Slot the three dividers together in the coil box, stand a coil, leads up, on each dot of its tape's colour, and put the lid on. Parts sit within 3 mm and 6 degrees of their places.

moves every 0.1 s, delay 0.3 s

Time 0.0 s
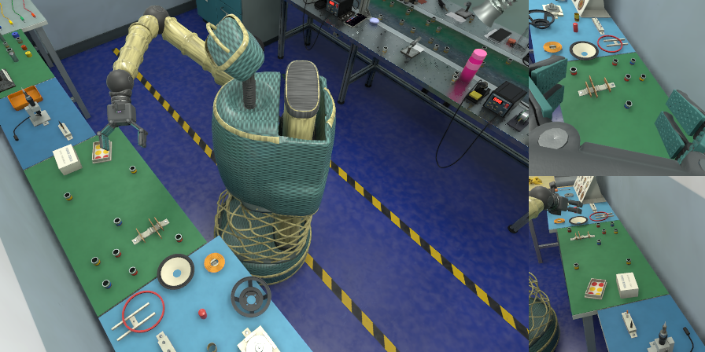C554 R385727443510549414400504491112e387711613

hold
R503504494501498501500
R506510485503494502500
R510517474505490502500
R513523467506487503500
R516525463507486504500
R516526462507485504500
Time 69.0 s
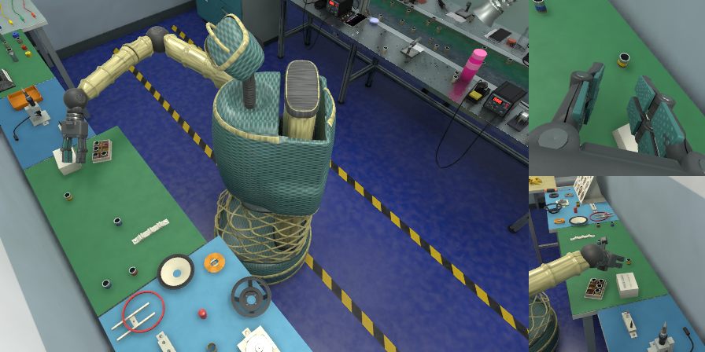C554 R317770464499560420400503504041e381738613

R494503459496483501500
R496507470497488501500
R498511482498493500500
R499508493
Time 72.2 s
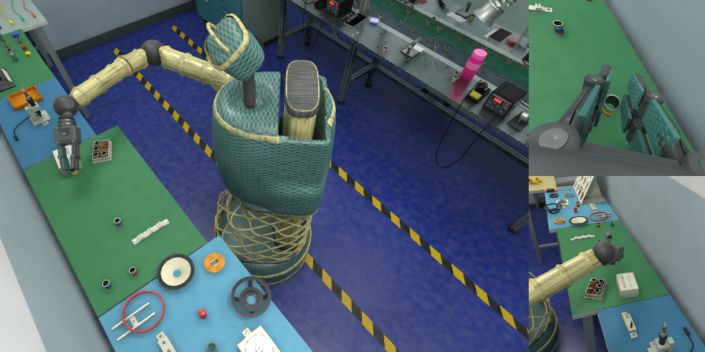C554 R320766457508551415401499490022e376748606

R518499550500516500500
R517499548501516500500
R515500543501515500500
R511505530501510500500
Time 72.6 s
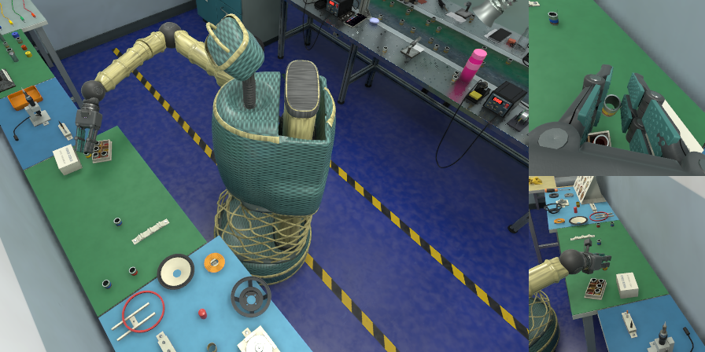C554 R327766479486551415401500516022e394740629

R506510517500506499500
R501511507
R500507501
hold
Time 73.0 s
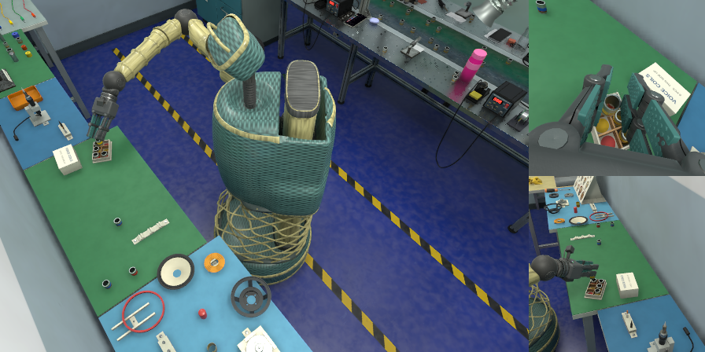C554 R333767495471551419406500534022e412732644

R500500499501500501500
hold
R500500499500500500500
hold
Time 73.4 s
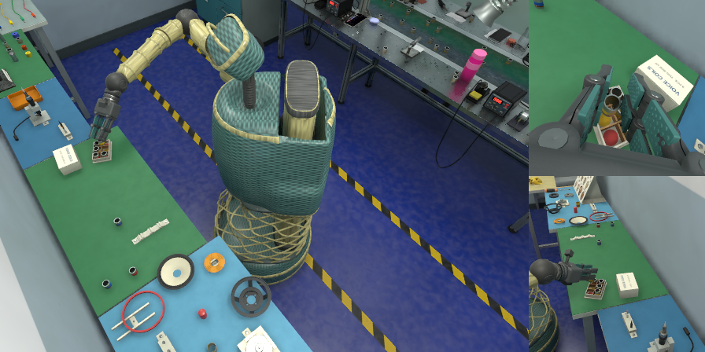C554 R333770496470551420406500535022e413733645

R500504500500503500500
R501509500500507500500
R501514500500508500500
R501518499501507500500
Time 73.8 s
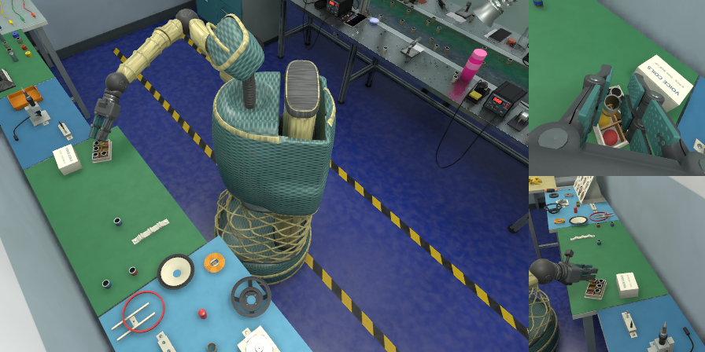C554 R333770496469551420407500536022e413732645

R501519500501505500500e498495497
R500518500e498501499
R500512500e498504499
R500508500500500500510e499503500
